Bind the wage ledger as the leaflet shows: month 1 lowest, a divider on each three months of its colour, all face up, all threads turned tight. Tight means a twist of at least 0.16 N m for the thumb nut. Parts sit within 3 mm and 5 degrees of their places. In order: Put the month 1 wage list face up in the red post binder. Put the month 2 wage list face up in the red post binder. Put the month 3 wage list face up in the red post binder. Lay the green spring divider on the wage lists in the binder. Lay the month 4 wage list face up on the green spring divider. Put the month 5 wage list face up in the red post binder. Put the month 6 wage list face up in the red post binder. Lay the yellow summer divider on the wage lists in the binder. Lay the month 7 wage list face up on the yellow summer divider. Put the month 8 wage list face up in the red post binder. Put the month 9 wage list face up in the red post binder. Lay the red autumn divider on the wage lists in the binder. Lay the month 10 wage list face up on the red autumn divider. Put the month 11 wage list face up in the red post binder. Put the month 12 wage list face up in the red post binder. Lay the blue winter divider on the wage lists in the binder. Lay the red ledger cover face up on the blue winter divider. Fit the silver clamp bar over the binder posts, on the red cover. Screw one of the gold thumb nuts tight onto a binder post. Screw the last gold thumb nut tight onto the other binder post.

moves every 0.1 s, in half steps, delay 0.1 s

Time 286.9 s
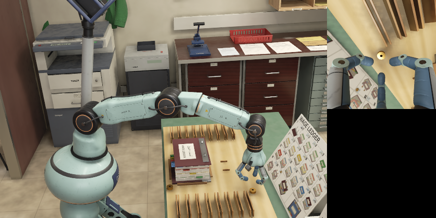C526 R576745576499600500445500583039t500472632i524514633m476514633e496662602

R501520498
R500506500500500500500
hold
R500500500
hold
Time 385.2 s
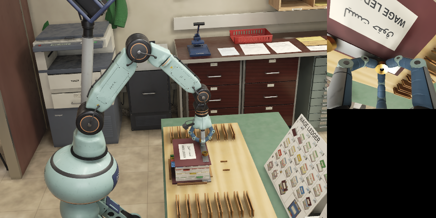C526 R531733641500600500522500597021t500482632i517509632m484509632e467612633

R499500502502608501500
R502500501502610501500
R502500501502608501500
R502500501500610500500
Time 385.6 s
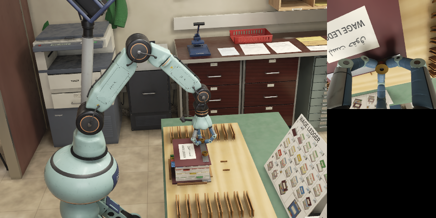C526 R531733641500600500591500541021t500482632i517509632m484509632e467612633

R502500501500608500500
R502500501501608498500
R502500501501610498500
R502500501502608501500
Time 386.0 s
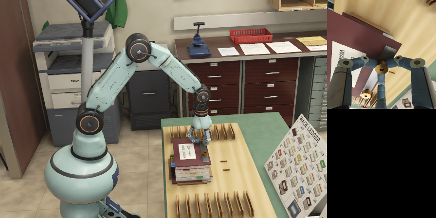C526 R531733641500600500596500471021t500482632i517509632m484509632e467612633

R502500501502608501500
R503500502501610498500
R503500502501608498500t500506496i490496495m509497495
R503500499500608500500
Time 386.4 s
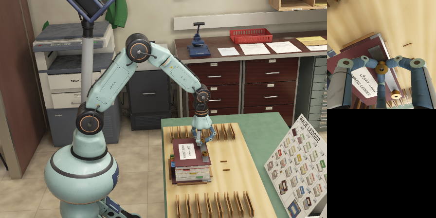C526 R531733641500600500536500407021t500482631i516510632m484509632e467612633

R503500499502610501500
R503500499502610501500
R503500499500610500500
R503500499500610500500
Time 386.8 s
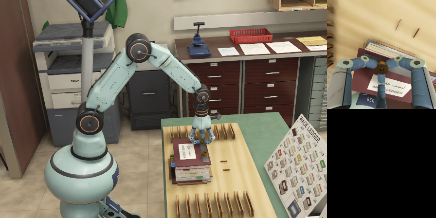C526 R531733641500600500456500410021t500482631i516510632m484509632e467612633

R503500499500610500500
R501500498500596500500
R501500498500578500500
R501498498500550500500t500503499i495498498m505498498
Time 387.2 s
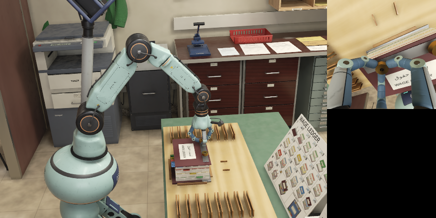C526 R531733641500600500412500452021t500482631i516510632m484509632e467612633

Rt500501500i499500500m501500500
R501500498500488500500t500498500i502501500m498501500
R501500498500462500500t500496500i503502500m497502500
R500500500500436500500t500495500i504502499m497502499
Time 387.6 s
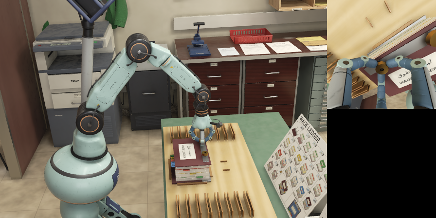C526 R531733641500600500414500449026t500480632i518511633m481510632e467612633

R500500500500412500500t500497500
R500500500500398500500
R500500500500394500500t500499500i501500500m499501500
R500500500500394500500m499501501
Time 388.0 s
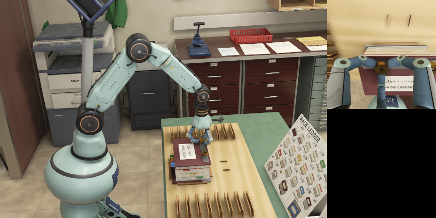C526 R531733641500600500470500405031t500477632i521512632m479512632e467612633

R500500500500394500500t500498501
R500500500498394499500
R500500500498394499500
R500500500500392500500
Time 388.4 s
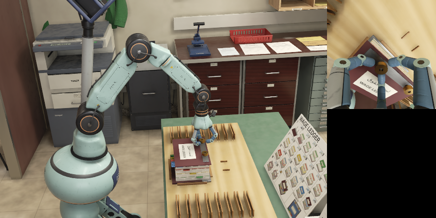C526 R531733641500600500547500412033t500475632i521512632m479512632e467612633

R500500500500394500500
R500500500500396500500
R500500500500394500500
R500500500498394499500
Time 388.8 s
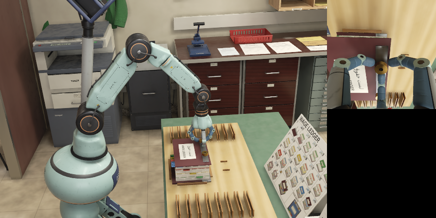C526 R531733641500600500596500472033t500475632i521512632m479512632e467612633

R500500500498392499500
R500500500498392499500
R500500500499396502500
R500500500499396502500
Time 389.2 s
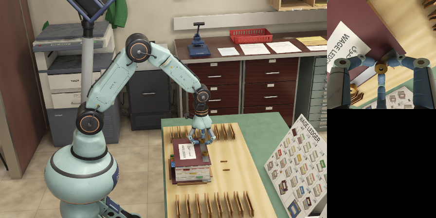C526 R531733641500600500587500549033t500475632i521512632m479512632e467612633

R500500500498394499500
R500500500498394499500
R500500500500392500500
R500500500500392500500
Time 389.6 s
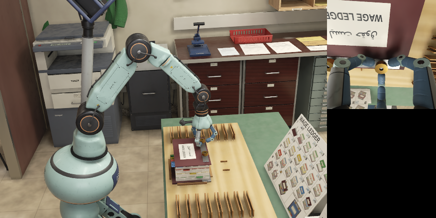C526 R531733641500600500516500599033t500475632i521512632m479512632e467612633

R500500500498394499500
R500500500498394499500
R500500500498394499500
R500500500500406500500t500505500i496498500m504498500
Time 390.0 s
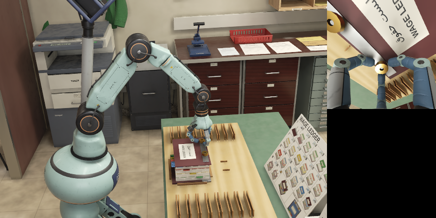C526 R531733641500600500441500580033t500475633i521512632m479512632e467612633

R500500500500424500500
R500500500500452500500t500505500m504497500
R500500500t500504500i501500500m504497500
Rt500499500i500499500m500499500
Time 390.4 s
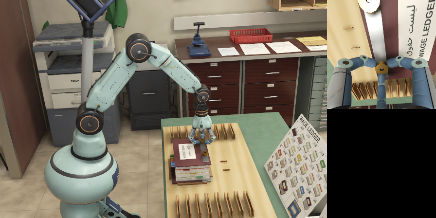C526 R531733641500600500420500560025t500480633i519511632m483510633e467612633

Rt500500498i497498498m503499498
Rt500501498i495497498m504498497
hold
Rt500503499i495497498m504497498
Rt500504499i494497497m505497497
R500500500500504500500t500505498i492496496m507496496
R501500498500522500500t500508495i487493492m512494492
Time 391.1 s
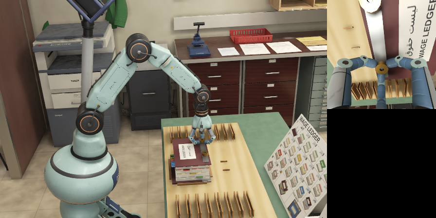C526 R531733641500600500421500561022t500481632i517510632m484509632e467612633

R501500498500544500500t500508495i487493491m513493491
R500500500500568500500
R500500500500588500500t500509495i485493490m514491490
R500498500500598500500t500510494i483492489m515490489
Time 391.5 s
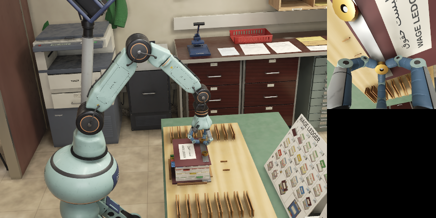C526 R531733641500600500458500591021t500482631i517509631m485509631e467612633

R500498500502600501500t500512493i482491487m517489487
R500500500502598501500i482492487m517490487
R502498501502600501500
R502498501500600500500
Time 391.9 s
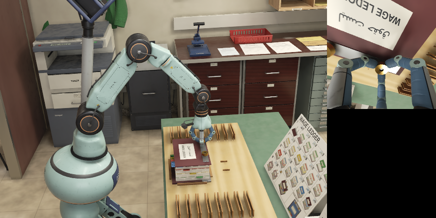C526 R531733641500600500540500592020t500482631i517508631m485509631e467612633

R502500501500600500500
R502498501502600501500
R502498501502600501500
R502498501500600500500
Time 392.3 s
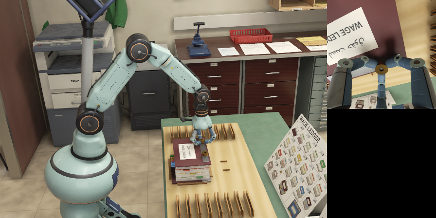C526 R531733641499600500587501549020t500482631i517508631m485509631e467612633

R502498501501596498500
R502498501501580498500
R503498499502564501500
R502498501502550501500i481494487m516489487
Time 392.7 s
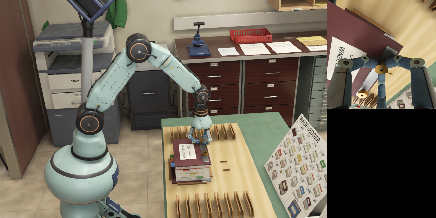C526 R531733641499600500599501485020t500482631i518506631m486510631e467612633

R502498501500542500500
R502498501500540500500
R500498500500538500500
R500498500500530500500i480497487m515486487
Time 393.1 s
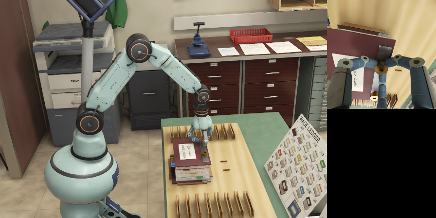C526 R531733641499600500592500461020t500482631i518506631m486511631e467612633

R500498500500520500500
R500498500501516498500m513484487
R502500501501514498500
R502498501500514500500
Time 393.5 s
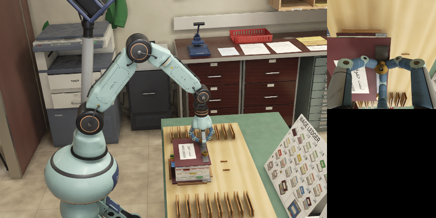C526 R531733641500600500586500450019t500481631i515510630m487511631e467612633

R500498500500514500500t500512492i483494489m512484488
R500500500500514500500
R502498501500514500500
R501498503500516500500
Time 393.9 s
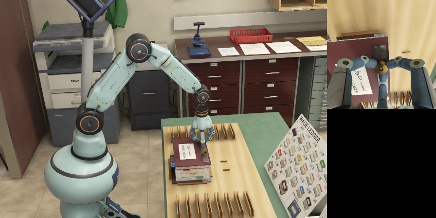C526 R531733641500600500580500440019t500481631i515509630m487511631e467612633

R500500500500498500500m511483488
hold
hold
hold
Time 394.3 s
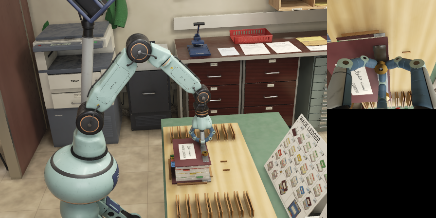C526 R531733641500600501582501443019t500481631i514510630m487510631e467612633

hold
R500500500500496500500t500509494i489495493m509488491
R500500500500490500500t500503498i496498498m503496498
R500500500500488500500t500499500i501500500m499501500
R499500502500488500500t500497500i503502500m497502500
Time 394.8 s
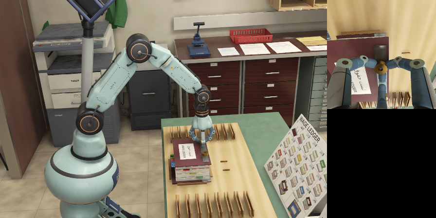C526 R531733641500600501586501448021t500480632i515510631m486511632e467612633

R499500502500490500500t500495501i504503500m495503500
R498498499t500498500i502501500m497501500
R498484499500498500500t500495500i506502501m493503500
R500466500t500496500i506502501m494502501
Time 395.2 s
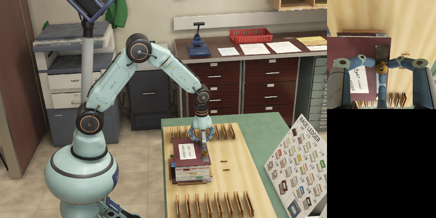C526 R531732641499600501588501452030t500476632i518512631m481513632e467611633

R502448501t500490505i514507509m486506508
R497436501t500489507
R482426499
R466422499t500495503
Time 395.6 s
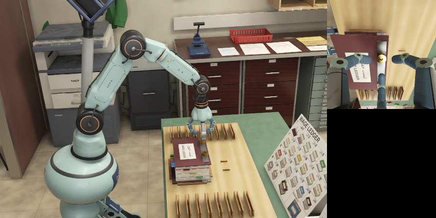C526 R529719641500600501588500453056t500464638i531519639m469519639e459606632

R449432500t500496502
R440450500t500499501i501500500
R449470500
R465482500
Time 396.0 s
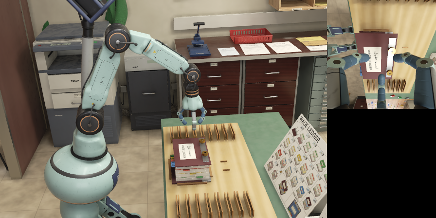C526 R517707641500600501588500453059t500462640i533519640m468519639e445599630

R483490502
hold
R500500500
hold
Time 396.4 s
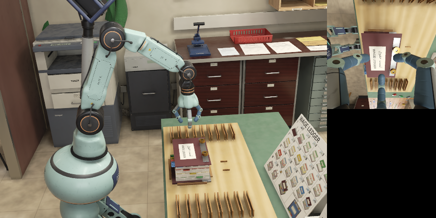C526 R516706641500600501588501453059t500462640i533519640m468519639e443598630

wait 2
R500502500
hold
R500502500
hold
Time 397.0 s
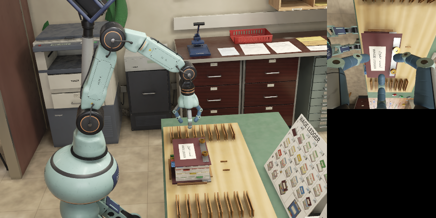C526 R516706641499600501588501453059t500462640i533519640m468519639e443598630

hold
hold
hold
hold
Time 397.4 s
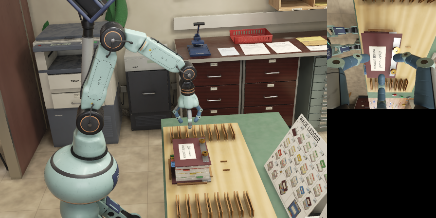C526 R516706641499600501588501453059t500462640i533519640m468519639e443598630

hold
hold
hold
hold
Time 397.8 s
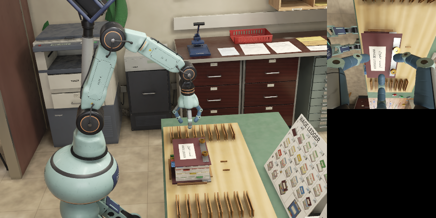C526 R516706641499600501588501453059t500462640i533519640m468519639e443598630

done
